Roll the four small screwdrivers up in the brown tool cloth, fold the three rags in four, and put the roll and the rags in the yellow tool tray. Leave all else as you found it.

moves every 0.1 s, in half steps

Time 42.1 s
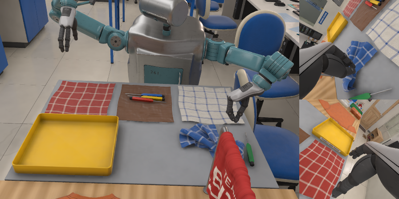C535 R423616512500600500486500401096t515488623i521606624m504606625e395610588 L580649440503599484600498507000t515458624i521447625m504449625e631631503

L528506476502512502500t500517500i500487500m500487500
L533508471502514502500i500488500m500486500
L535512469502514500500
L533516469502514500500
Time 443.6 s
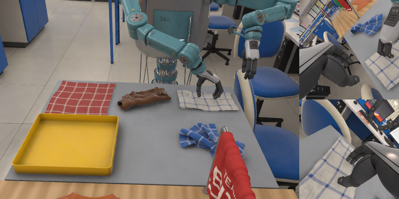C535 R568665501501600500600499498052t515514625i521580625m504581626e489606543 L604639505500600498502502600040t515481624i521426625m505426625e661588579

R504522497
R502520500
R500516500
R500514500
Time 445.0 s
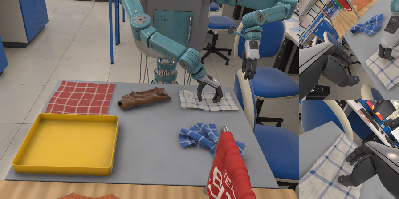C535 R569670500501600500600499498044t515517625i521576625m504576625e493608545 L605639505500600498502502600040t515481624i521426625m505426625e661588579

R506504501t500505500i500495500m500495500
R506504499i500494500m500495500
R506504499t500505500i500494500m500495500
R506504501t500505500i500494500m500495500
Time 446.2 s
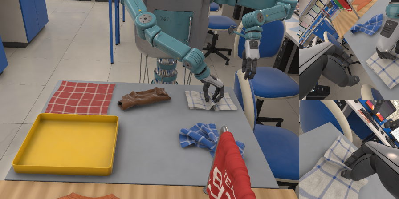C535 R573670500501600500600499498008t515533625i521554626m505558626e499607547 L605639505500600498502502600040t515481624i521426625m505426625e661588579

R506504501t501508499i500493499m500495500
R506504501t500503499m500494499
Ri499494498m500494499
R504504499i499498499m500495500
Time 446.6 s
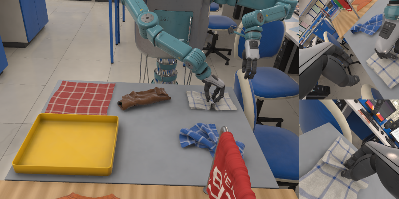C535 R574670500501600500600499498004t514532626i522550625m505553625e501607548 L605639505500600498502502600040t515481624i521426625m505426625e661588579

R504504499t501504499m500495500
R504504499t501508498i500498499m500500499
Rt502515496i500494497m500499498
Rt502521494i499491496m500497498
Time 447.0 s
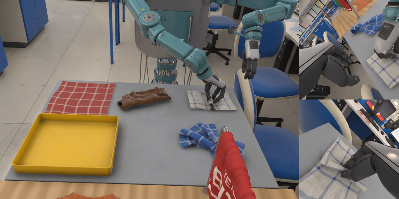C535 R575670500501600500600499498001t514532625i521546624m504549624e503606548 L605639505500600498502502600040t515481624i521426625m505426625e661588579

Rt503522493i499490495
Ri498490496
Rt503521493
hold
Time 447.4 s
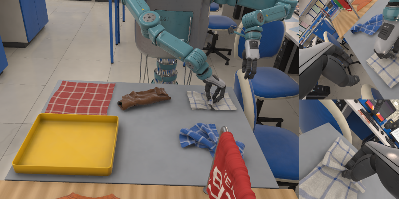C535 R575670500501600500600499498000t513533625i517548624m504549624e503606548 L605639505500600498502502600040t515481624i521426625m505426625e661588579

hold
R498498500
R498492500
R498482500
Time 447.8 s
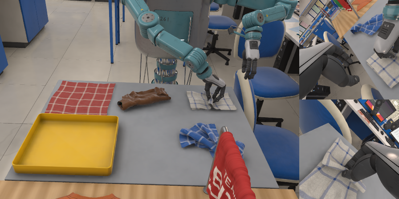C535 R574669500501600500600499498000t513533625i517548625m504549625e502606548 L605639505500600498502502600040t515481624i521426625m505426625e661588579

R500476500
R500472500
R500468500
R500466500
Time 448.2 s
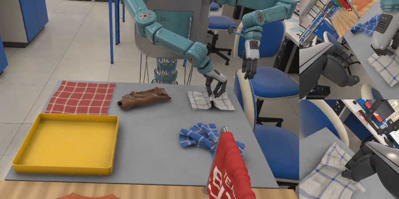C535 R574662500501600500600499498000t513533625i517548625m504549625e499605546 L605639505500600498502502600040t515481624i521426625m505426625e661588579

R500468500e484478489
R498470500e486480489
R498472500
R500476500
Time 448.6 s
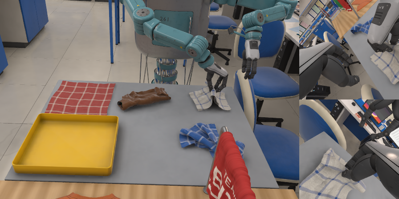C535 R574656500501600500600499498000t513533625i517548625m504549625e496601543 L605638505500600498502502600040t515481624i521426625m505426625e661588579

R500482500
R500488500
R500490500
hold
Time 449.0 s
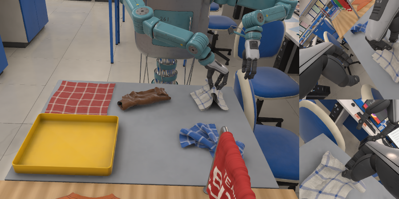C535 R574653500501600500600499498000t513533625i517548625m504549625e495599543 L605639505500600498502502600040t515481624i521426625m505426625e661588579

hold
hold
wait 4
R500482500
R500462500
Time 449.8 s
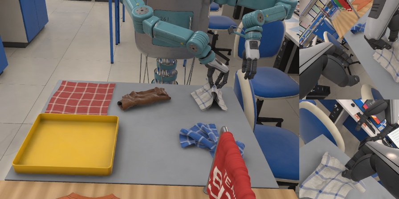C535 R574651500501600500600499498000t513533625i517548625m504549625e495599543 L605639505500600498502502600040t515481624i521426625m505426625e661588579

R498444500e486462489
R496438501e485454487
R493444497500502500500
R489454496500506500500
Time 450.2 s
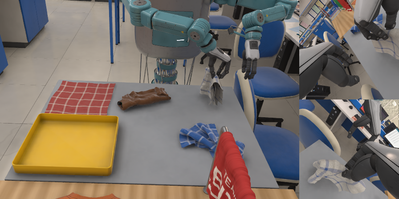C535 R573639500501600500600499497000t513533625i517548625m504549625e492591540 L605639505500600498502502600040t515481624i521426625m505426625e661588579

R476462492498514500500
R465468488498524498500
R457474486498532498500
R452478483500536500500
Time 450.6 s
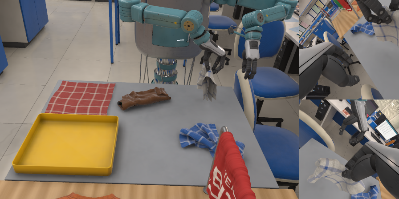C535 R566632498501600498598498478000t513533625i517548625m504549625e481586538 L605639505500600498502502600040t515481624i521426625m505426625e661588579

R449482479498536500500
R447486478498536498500
R444490476498534498500
R444494474498532498500
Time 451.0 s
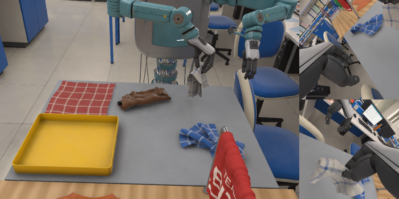C535 R554630492501600496589497454000t513533625i517548625m504549625e469582537 L605639505500600498502502600040t515481624i521426625m505426625e661588579

R442496473496530499500
R437496471496530499500
R435496468496532499500
R432496464496532499500
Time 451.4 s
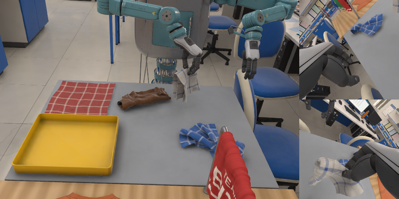C535 R541629486501600492576494435000t512533625i517548625m504549625e459581539 L605639505500600498502502600040t515481624i521426625m505426625e661588579

R429498461496530499500
R427498459496530499500
R425498459496530499500e461494511
R425498459495530497500e465494511
